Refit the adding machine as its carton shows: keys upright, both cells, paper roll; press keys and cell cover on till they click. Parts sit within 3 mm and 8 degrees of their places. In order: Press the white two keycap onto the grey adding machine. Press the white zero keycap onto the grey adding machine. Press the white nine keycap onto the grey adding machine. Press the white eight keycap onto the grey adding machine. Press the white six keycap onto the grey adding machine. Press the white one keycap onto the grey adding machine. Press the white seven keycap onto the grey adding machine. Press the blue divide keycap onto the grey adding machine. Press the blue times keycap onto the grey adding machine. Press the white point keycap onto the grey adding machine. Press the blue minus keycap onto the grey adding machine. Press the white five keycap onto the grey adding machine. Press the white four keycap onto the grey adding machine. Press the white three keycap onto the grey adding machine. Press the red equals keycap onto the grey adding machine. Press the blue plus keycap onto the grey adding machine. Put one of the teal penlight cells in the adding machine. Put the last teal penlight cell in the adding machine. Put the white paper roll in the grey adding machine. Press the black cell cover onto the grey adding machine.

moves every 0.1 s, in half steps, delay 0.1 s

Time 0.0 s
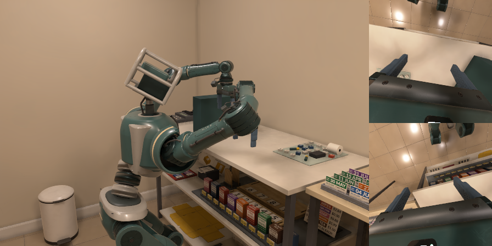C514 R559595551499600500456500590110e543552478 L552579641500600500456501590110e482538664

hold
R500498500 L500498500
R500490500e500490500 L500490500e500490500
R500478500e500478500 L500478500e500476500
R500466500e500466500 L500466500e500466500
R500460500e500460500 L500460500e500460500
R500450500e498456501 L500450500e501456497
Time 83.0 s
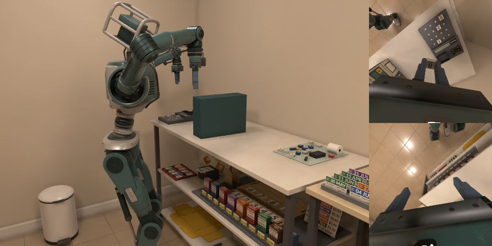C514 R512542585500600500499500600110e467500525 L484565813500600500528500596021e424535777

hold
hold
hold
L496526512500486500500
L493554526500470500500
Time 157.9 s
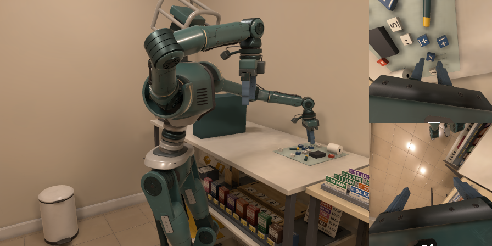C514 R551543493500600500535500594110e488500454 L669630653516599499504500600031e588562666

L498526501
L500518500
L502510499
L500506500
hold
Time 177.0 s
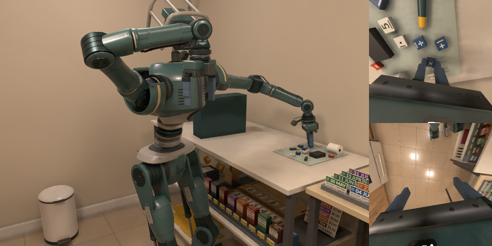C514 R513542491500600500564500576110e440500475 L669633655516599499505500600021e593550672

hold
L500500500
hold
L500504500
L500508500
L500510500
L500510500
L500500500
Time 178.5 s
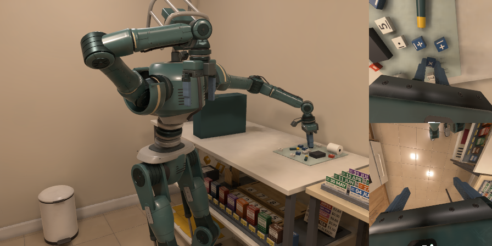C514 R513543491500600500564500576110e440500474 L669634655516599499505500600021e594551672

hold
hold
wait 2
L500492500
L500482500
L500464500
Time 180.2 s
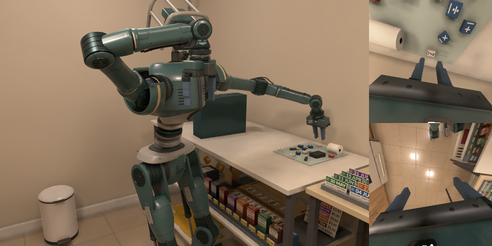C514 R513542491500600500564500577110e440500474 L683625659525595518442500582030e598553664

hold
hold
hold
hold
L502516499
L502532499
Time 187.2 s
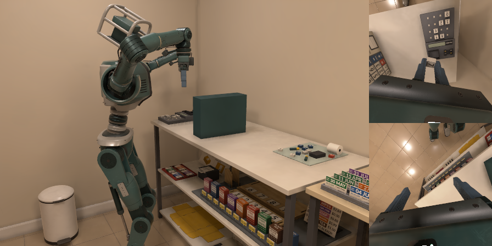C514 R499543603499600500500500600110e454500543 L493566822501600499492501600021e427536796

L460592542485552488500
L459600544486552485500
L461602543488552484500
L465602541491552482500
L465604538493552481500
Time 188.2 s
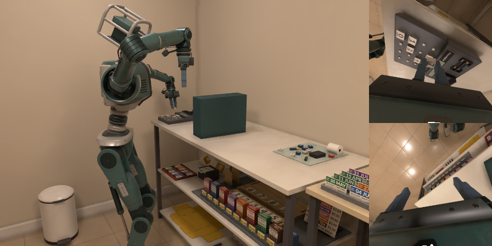C514 R499543603499600500500500600110e454500543 L476617841515595473578506563021e429541796

L500522500501514494500
L500508500
L500504500500502500500
hold
hold
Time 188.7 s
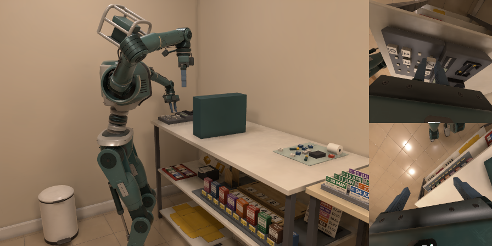C514 R499543603499600500500500600110e454500543 L475624842515595473587500550021e432544796

hold
hold
hold
hold
hold
L502498499
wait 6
L502510499
L502520499502500499500
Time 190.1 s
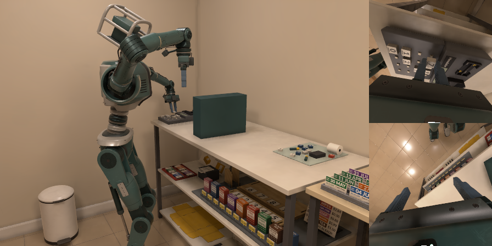C514 R499543603499600500500500600110e454500544 L475624842515595473587500550021e433544796

L502522499
L502520499
L500518500
L500518500
L502520499
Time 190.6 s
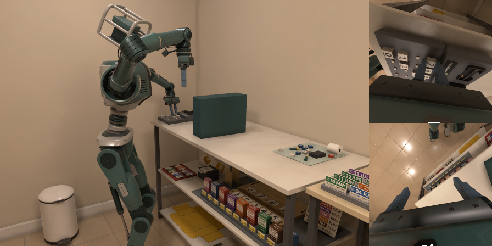C514 R499543603499600500500500600110e454500544 L476628841516595474587500550021e434546796

L502526499
L502530499
L501530497
L501530497
hold
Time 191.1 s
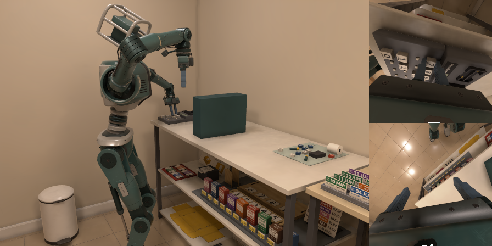C514 R499543602500600501500499600110e454500543 L476629842517595474586499550021e436547796

hold
L499516498
L498504501499502503510
L498502501499502503503
hold
L502498499
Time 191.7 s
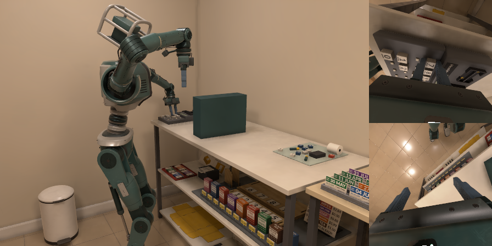C514 R499543603499600500500500600110e454500544 L475629842515595473587500550030e435547796

hold
hold
hold
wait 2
L500492500
L500482500
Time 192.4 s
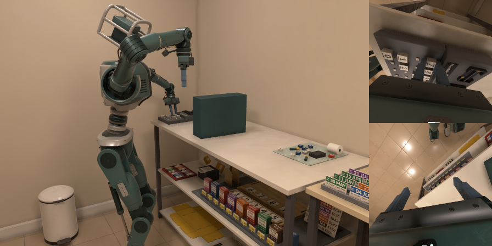C514 R499542603499600500500500600110e454500544 L476629842515595474587500550024e434546796

L502466499
L507450493501496502500
L517426482498474508500
L530410465498450515506
L542402450498438520500e448472500
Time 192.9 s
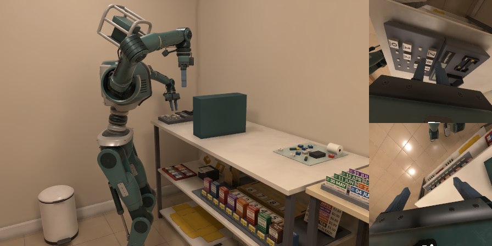C514 R499542603499600500500500600110e454500544 L478615839515596475580504560024e425538797

L553402438499432522500e466486498
L561406431501430521500
L564414425504430521500
L567418422505430518500
L569422419503430517500
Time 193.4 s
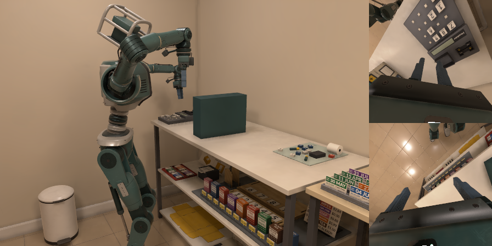C514 R499542603499600500500500600110e454500544 L493591821509598485529512595030e422536796

L571426418505428516500
L571428418507428515500
L569432419507428512500
L565436423509428511500
L553450438507430507500
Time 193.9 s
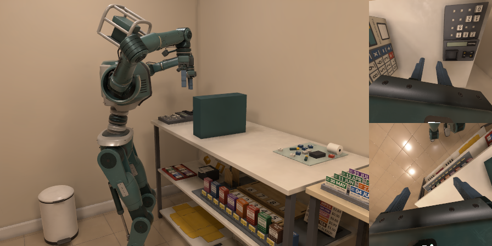C514 R499543603499600500500500600110e454500544 L510573802503600495470506595030e437539796

L540466454505436504500
L518484477502460503500
L506494491
L500500500
hold
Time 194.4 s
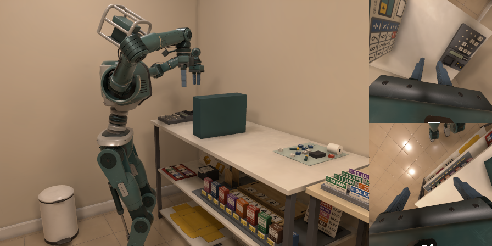C514 R499543603499600500500500600110e454500544 L519565791500600500433500574030e450540793

hold
hold
B502499499
B507495496
B513490492
B520486489
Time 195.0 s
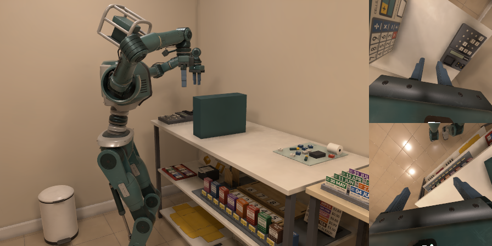C514 R500542602500600500500500600110e455500543 L520565791500600500433500574030e452540792

B527481485
B532476481
B537472478
B542469475
B546466473
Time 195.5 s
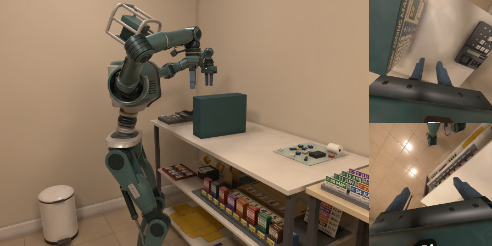C514 R511542586500600500506500600110e462500529 L542565773500600500438500578030e474540778

B549464471
B551462470
B553461469
B553460469
B553461470
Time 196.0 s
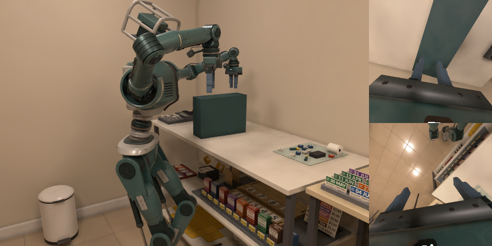C514 R528542555500600500517500599110e473500505 L579565738500600500446500584030e512540751

B551462470
B549464471
B546466473
B542469476
B537472478
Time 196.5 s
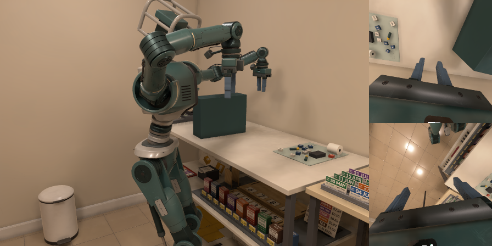C514 R542543522500600500528500596110e482500478 L613565698499600500456500590030e548540719

B532476481
B526481484
B520486488
B513491492
B507495496
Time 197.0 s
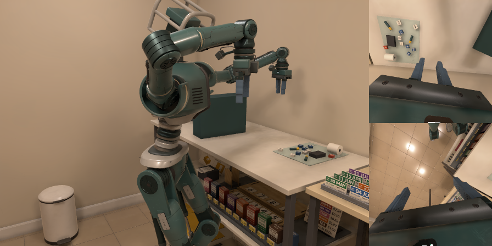C514 R548543502499600501534500594110e485500462 L631565673499600500462500593030e567540697

hold
hold
hold
hold
hold
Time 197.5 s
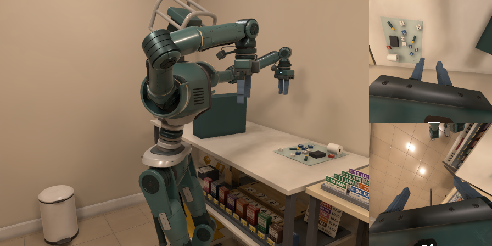C514 R549542500500600500535500594110e486500460 L632565670500600500463500593030e569540695

L513522487500472500500
L529546475500446500500
L541568464500434500500
L547580459500432500500
L548584456500430500500
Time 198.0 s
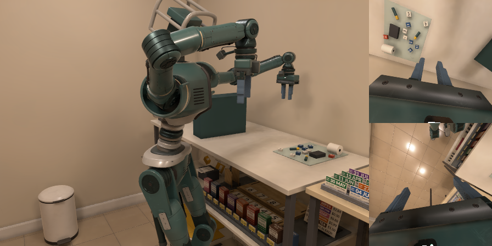C514 R549543500500600500535500594110e486500460 L639575665499600500431499572030e574544690

L546584457499430498500
L544586458499430498500
L545588460499430498500
L544588461500430500500e530528453
L540590466500430500500
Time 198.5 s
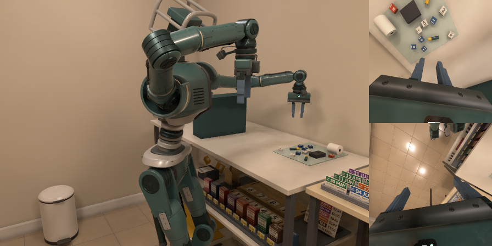C514 R549542500500600500535500594110e486500460 L650596655499600500403499523030e581551681

L535594469499430498500
L529594475499432498500
L518580484500432500500
L509560492500438500500
L503536498501460497500
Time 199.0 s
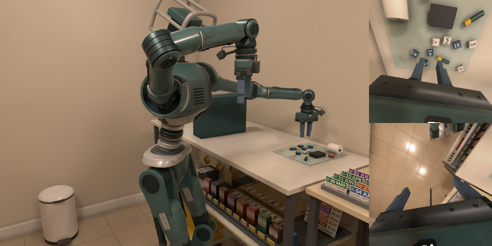C514 R549543500500600500535500594110e486500460 L658620647499600500408499460030e587560669

L500514500501484497500
L500504500500496500500
hold
hold
hold
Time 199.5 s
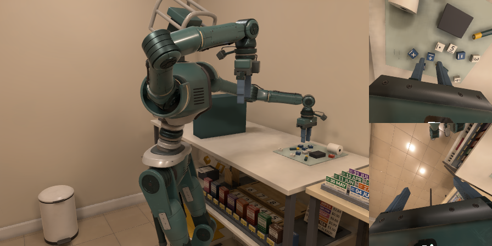C514 R549543500500600500535500594110e486500460 L659625647500600500418500443030e587562667

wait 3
L498500501
hold
L499500503
hold
hold
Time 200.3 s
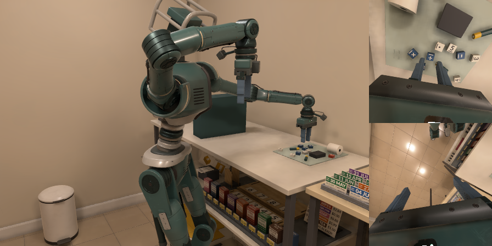C514 R549543500500600500535500594110e486500460 L658625647500600500417500444030e587562667

L500516500
L500534500
L499540498
L500534500
L500526500
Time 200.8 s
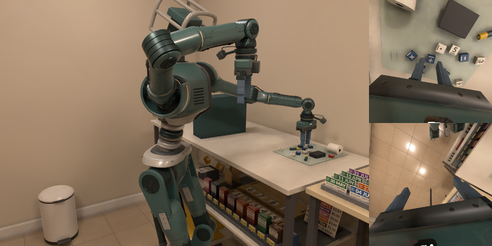C514 R549543500500600500535500594110e486500460 L658631647500600500417500444030e587565666

L500518500
L500510500
L500506500
hold
hold
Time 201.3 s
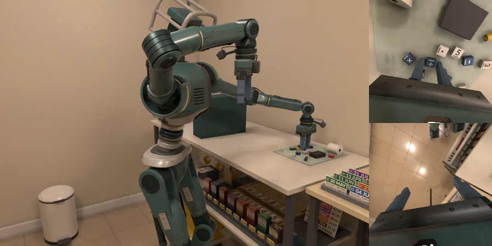C514 R549543500500600500535500594110e486500460 L658635647500600500417500444030e587566664

L500500500500500500482
hold
hold
hold
hold
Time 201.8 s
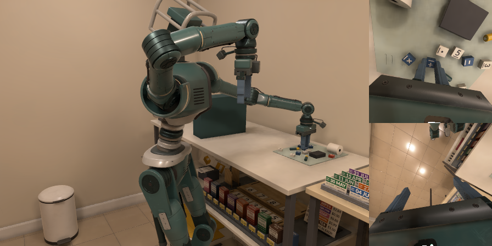C514 R549543500500600500535500594110e486500460 L658635647500600500417500444021e587566664

hold
L500486500
L499468503
L496442505e496472528
L488418507500502500500
L476398518500518500500
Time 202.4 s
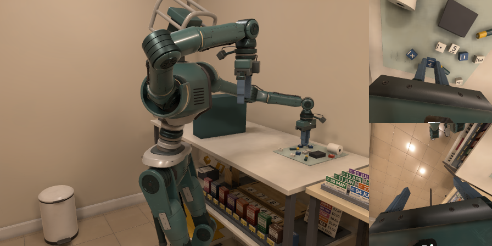C514 R549543500500600500535500594110e486500460 L658626648500600500417500444021e586563667

L462388526500536500500
L450388536500544500500
L441392542500546500500
L434400546501546502500
L431402548501546502500
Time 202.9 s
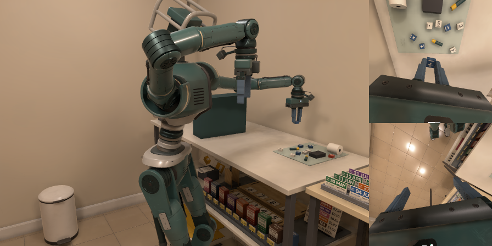C514 R549543500500600500535500594110e486500460 L644595657501600500402501478021e576551688

L428404550499546503500
L424408552499544503500
L424412555501544502500
L425416554501546502500
L438434544501546502500
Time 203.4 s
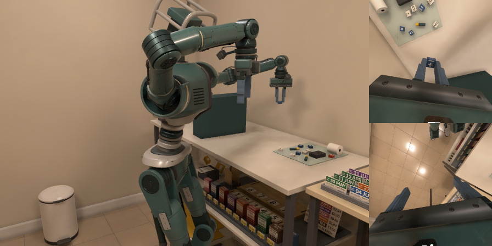C514 R549543500500600500535500594110e486500460 L624571671501600500402501519021e560541701

L455454530501542502500
L477476517498528501500
hold
L501500502500502500500
hold
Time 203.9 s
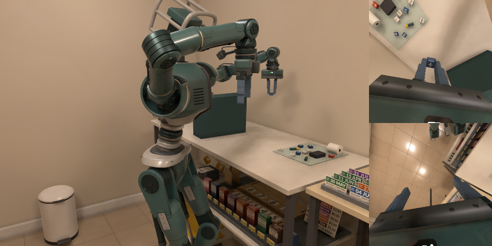C514 R549543500500600500535500594110e486500460 L618565675500600500408500539021e555539704

B499501501
B494504506
L500500500 B486510515
B475517527
B465523537
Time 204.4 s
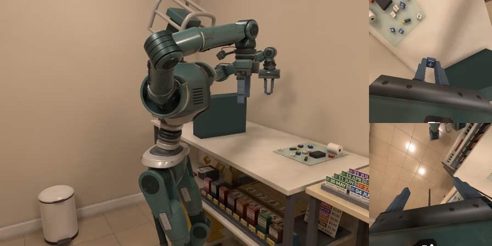C514 R549543505499600501532500595110e486500463 L613565682500600501407500536021e551539708

B458527545
B453530550
B451531552
B451531552
B453530550
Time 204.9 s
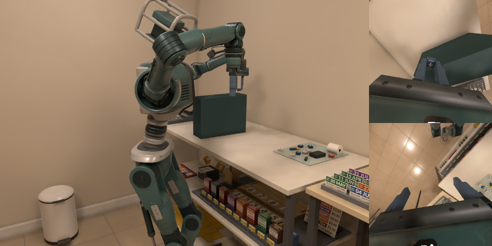C514 R544543539499600500515500599110e490500485 L576565725500600500402500519021e513539737

B459527544
B466522536
L502500496501500502500 B476516526
B486509516
hold
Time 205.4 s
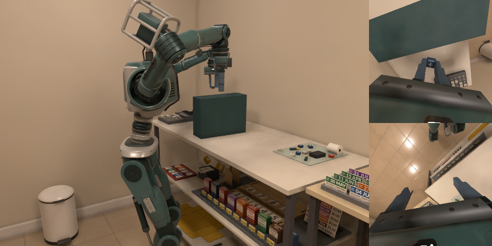C514 R535542565500600500501500600110e490500505 L542565753500600500400500506021e475539758

hold
hold
hold
hold
hold
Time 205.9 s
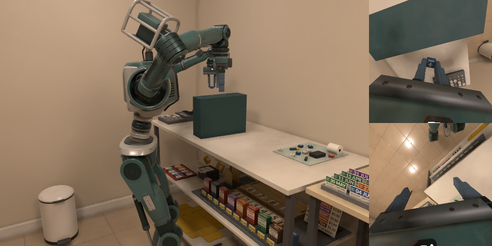C514 R536543565499600500501500600110e490500506 L542565753500600500400500505021e473539759

hold
L484512520500512500500
L466528543500524500500
L447542566500530500500
L437548577500530500500
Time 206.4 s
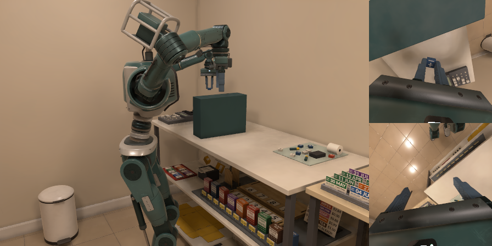C514 R536543565499600500501500600110e490500506 L537569759500600500401500517021e468537759

L433552585500528500500
L433554585500530500500
L433556585500530500500
L433558585500530500500e459490491
L435558584502530499500
